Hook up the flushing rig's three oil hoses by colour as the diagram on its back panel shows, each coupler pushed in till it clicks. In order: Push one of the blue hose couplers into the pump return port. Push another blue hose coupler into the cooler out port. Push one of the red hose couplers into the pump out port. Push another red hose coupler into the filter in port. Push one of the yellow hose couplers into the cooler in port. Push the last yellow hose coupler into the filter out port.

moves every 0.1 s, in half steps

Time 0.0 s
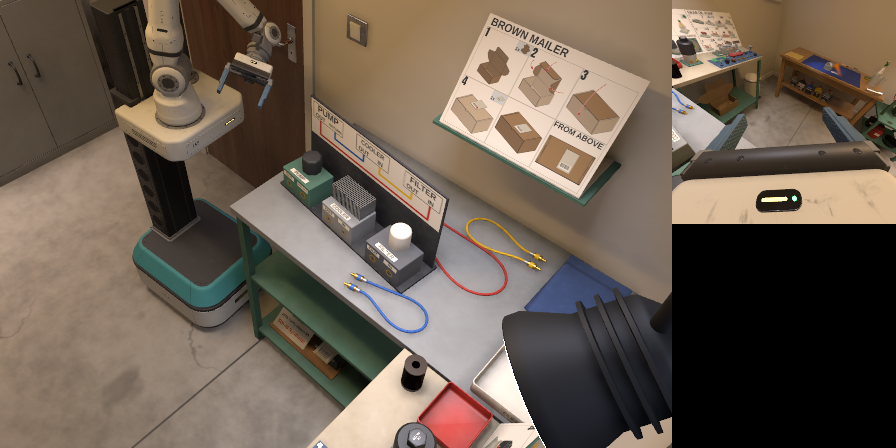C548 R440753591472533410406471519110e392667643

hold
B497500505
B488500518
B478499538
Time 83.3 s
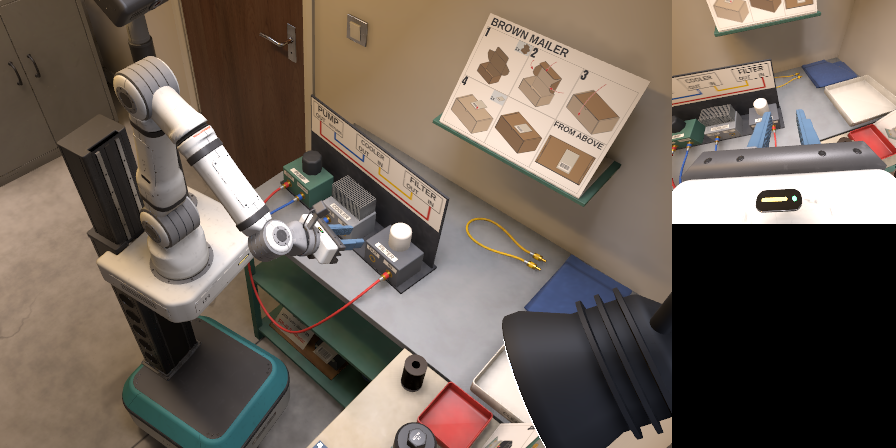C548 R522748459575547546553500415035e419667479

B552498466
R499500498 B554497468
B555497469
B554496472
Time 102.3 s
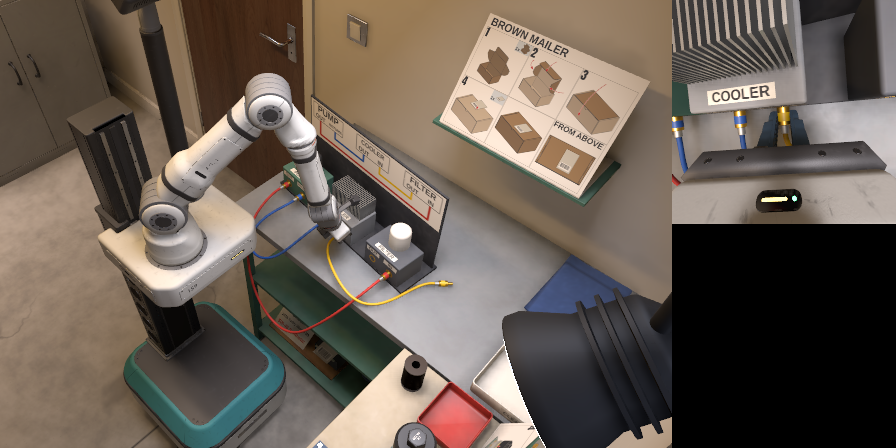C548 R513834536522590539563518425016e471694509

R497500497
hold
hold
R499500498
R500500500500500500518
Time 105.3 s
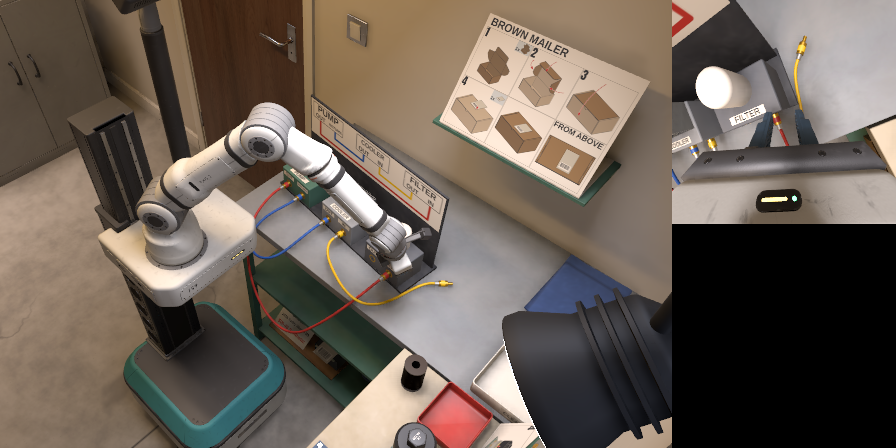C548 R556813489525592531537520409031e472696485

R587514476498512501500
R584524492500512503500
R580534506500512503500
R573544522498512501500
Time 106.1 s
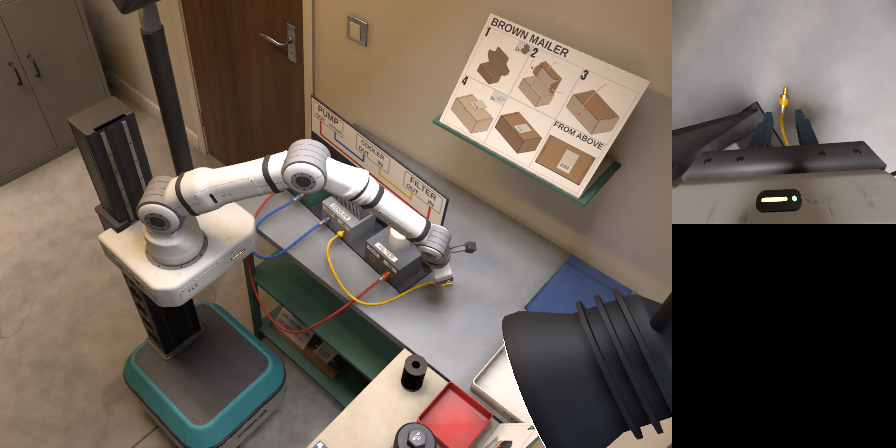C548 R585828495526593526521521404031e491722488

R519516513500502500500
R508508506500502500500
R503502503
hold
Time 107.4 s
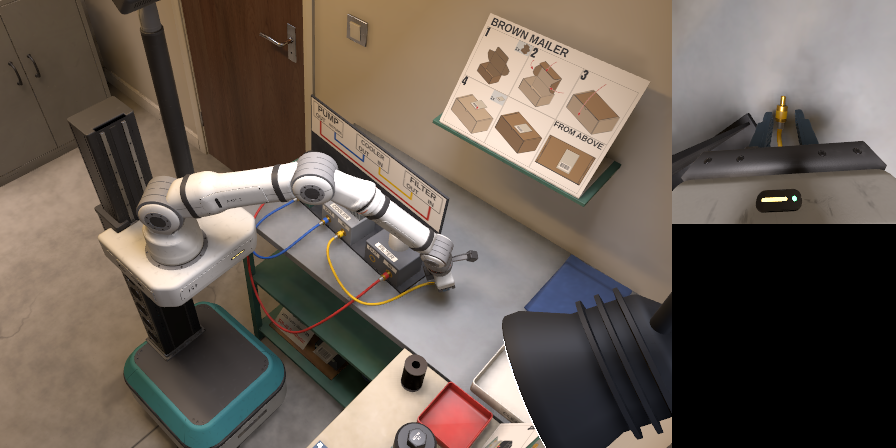C548 R588840497526593526520521404031e496732489

R502526509
R501518507
R501512504
hold
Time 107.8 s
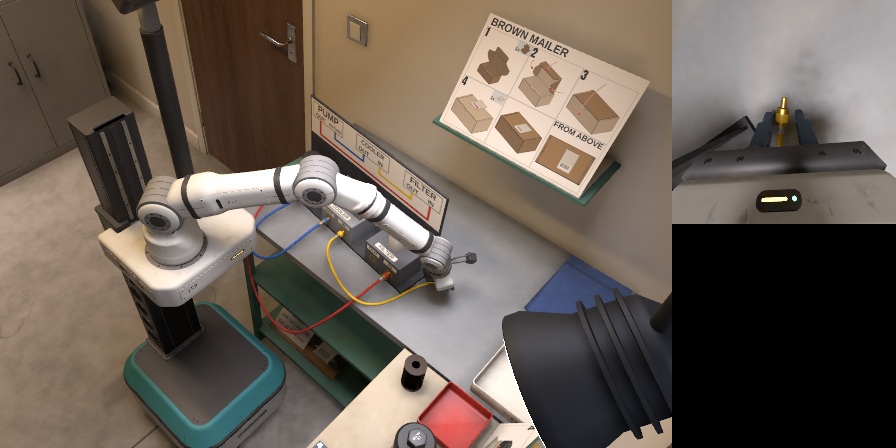C548 R588843498527593526520521404031e497735490

hold
hold
R501504502501500502469
hold
hold
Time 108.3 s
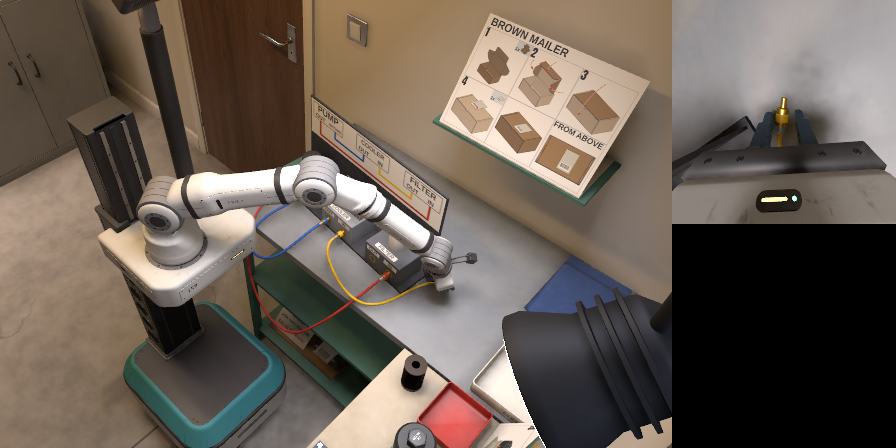C548 R588843498526593526520521404031e497736490

R500502503
hold
hold
hold
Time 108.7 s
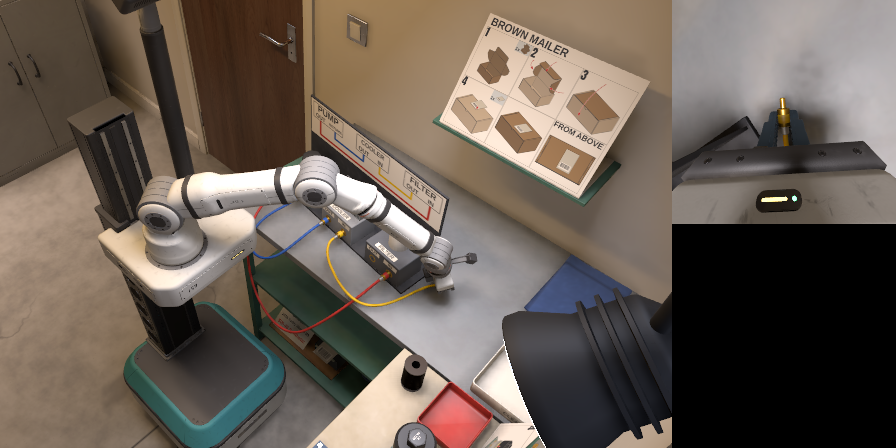C548 R588843498526593526520521404017e497736490

hold
R502496496
R502488493
R503476487
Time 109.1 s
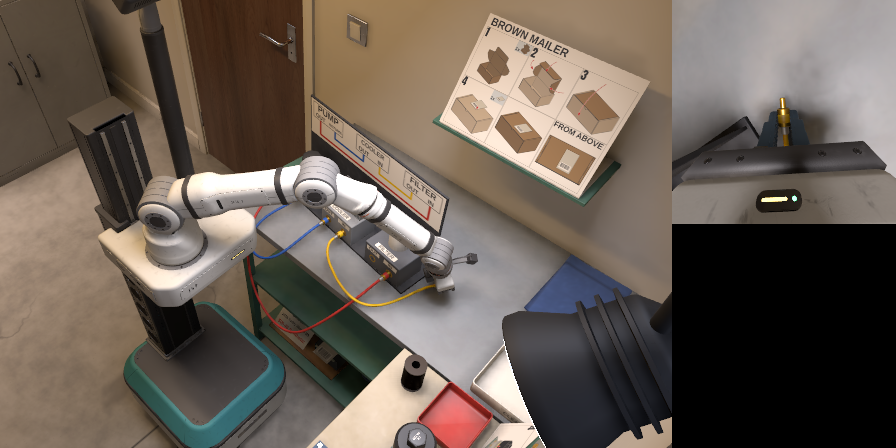C548 R588842497526593526520521404017e497735490

R500466482
R494456474499498498500
R484450469497494497500
R469448463497492497500
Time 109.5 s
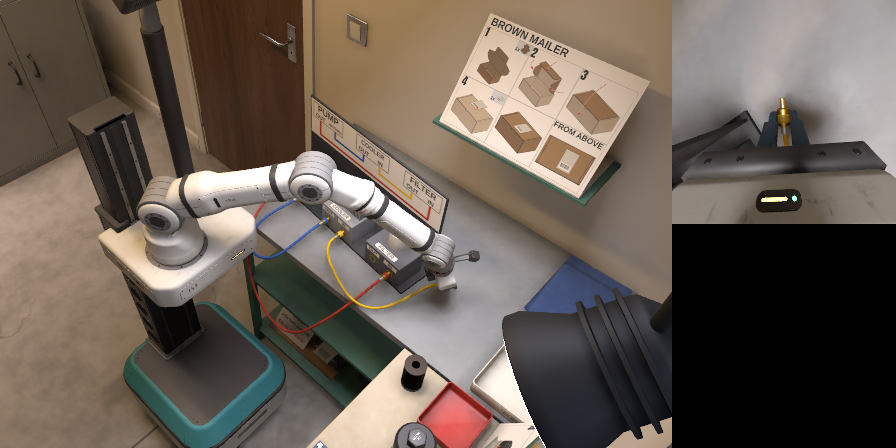C548 R588835493526593526521520404017e494729487

R452450459496490495500
R437454459496488495500
R425458461495484494500
R416468469496484493500
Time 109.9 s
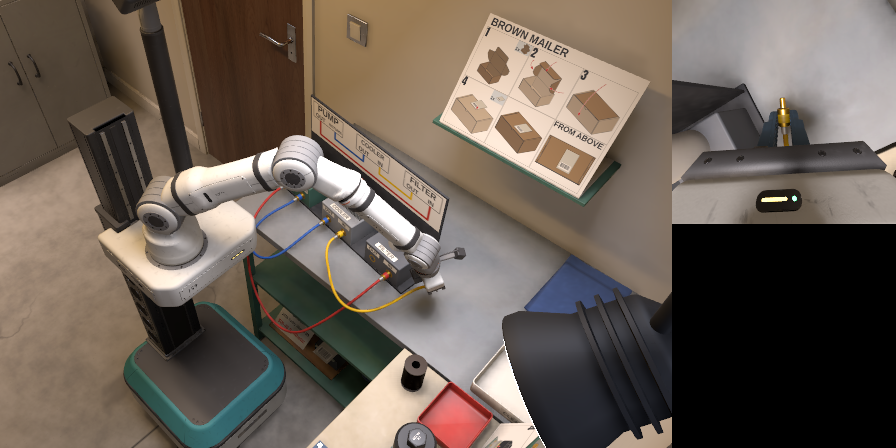C548 R575824483528592525531516406016e485713483

R411478478496484493500
R410488492495484494500
R409498503495482494500
R409506513496484493500
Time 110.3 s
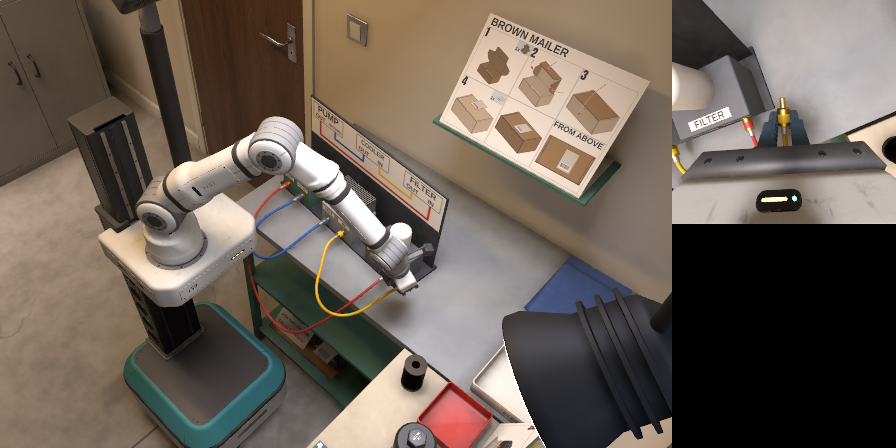C548 R558821481531592526541511410016e475700481

R412510516496486493500
R419512521498486494500
R427514525498486494500
R438518531498486494500
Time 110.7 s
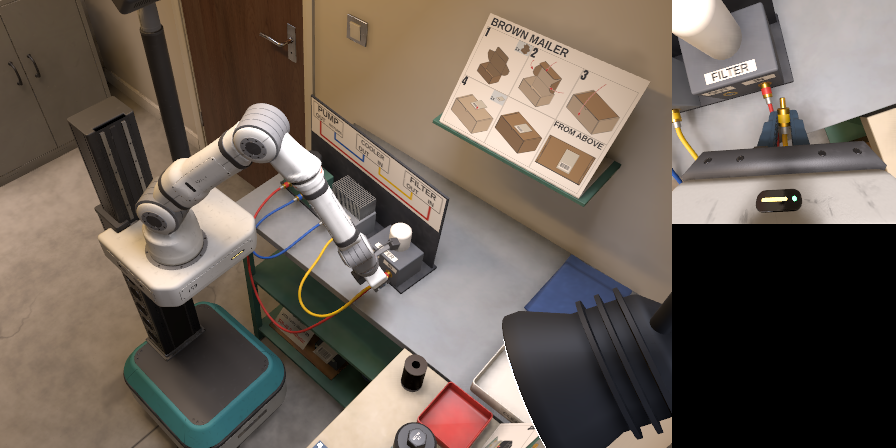C548 R538824485533590527552506415016e468694482

R447522537498488494500
R455526543499488496500
R463528547499488496500
R472528547499490496500
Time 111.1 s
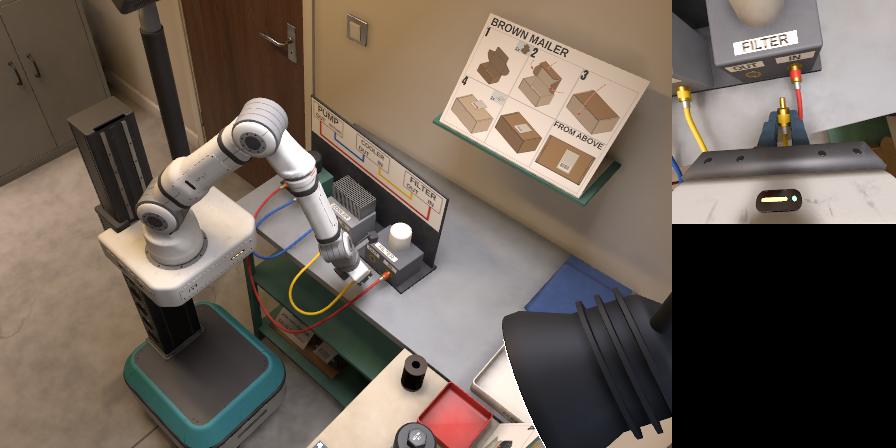C548 R528829494535589529560503420016e468693485

R479528544499492496500
R491526539499492496500
R500522534500494497500
R508518525
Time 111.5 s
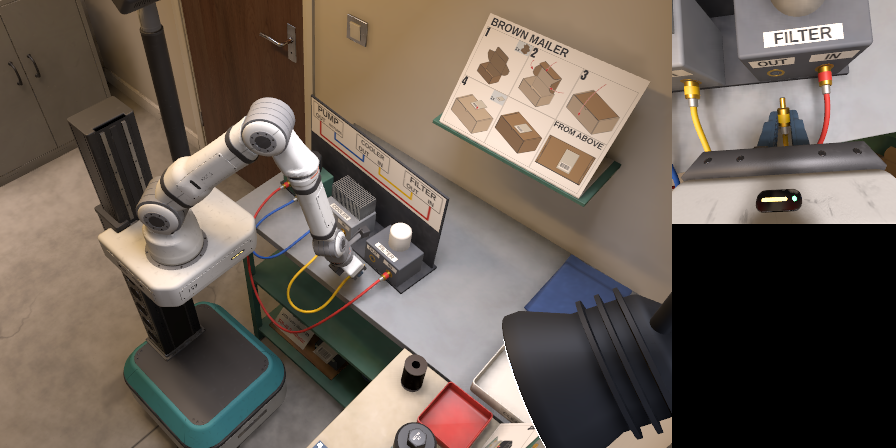C548 R526835502535589530564501423016e472696489

R511514517
R509508511
R505504506499500498500
hold
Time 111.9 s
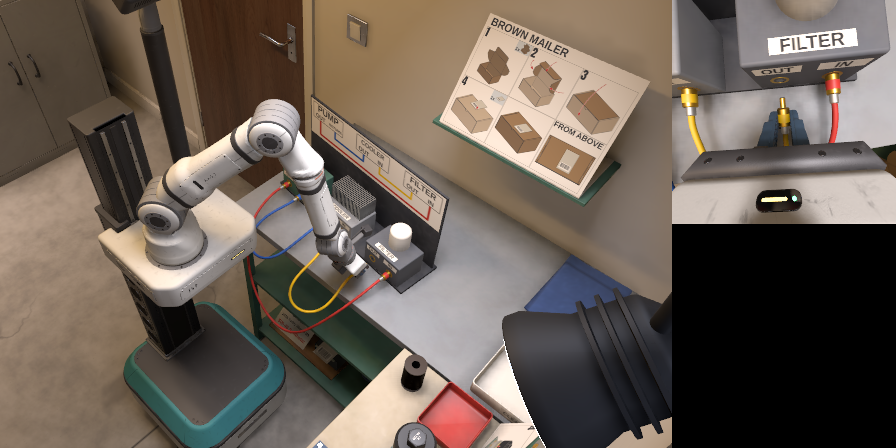C548 R528837505536588530564500423016e474698491

R500500500
hold
hold
hold
R501498502500500503500
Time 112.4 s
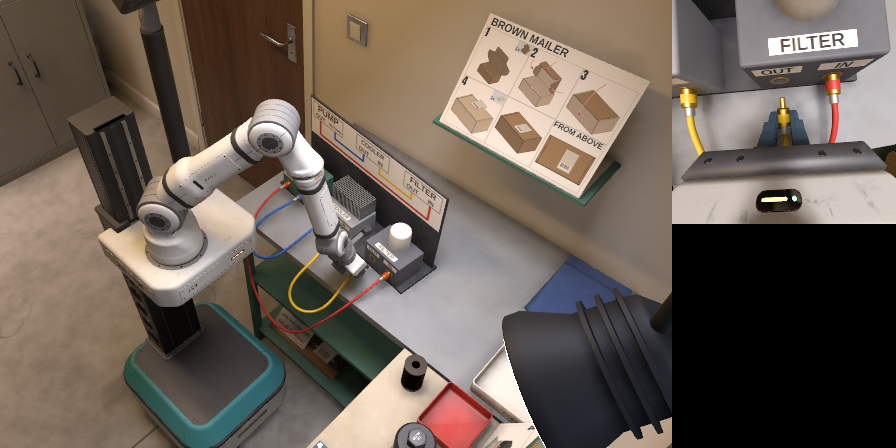C548 R528837505536588530564500423016e474698491

R503496503497500505500
R504496505494498508500
R505494506492498509500
R504494505492500509500
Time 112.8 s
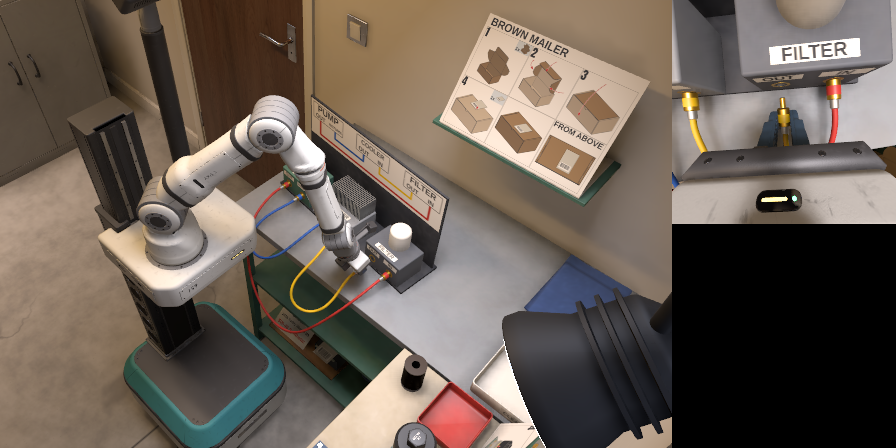C548 R529836506530592526565501424016e474697493

R504492505492500509500
R507492505492500509500
R505494503492500509500
R505496503492500506500
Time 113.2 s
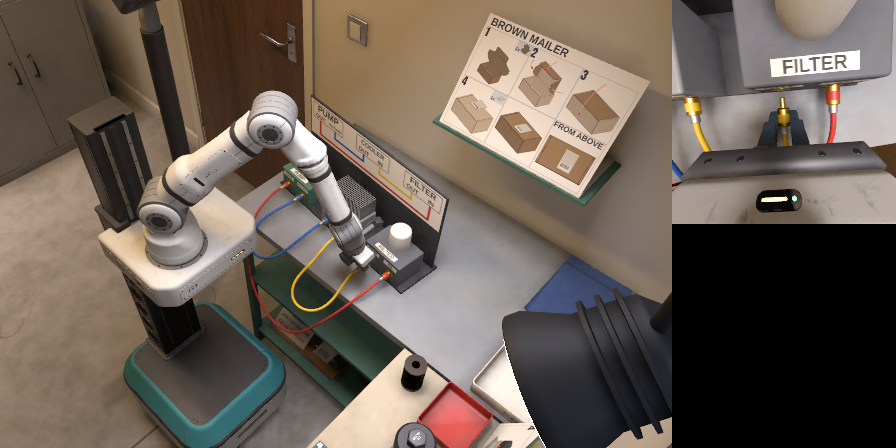C548 R530835507524595521565501424016e473696496

R503496503494500505500
R504496505
R507498505
R508500506
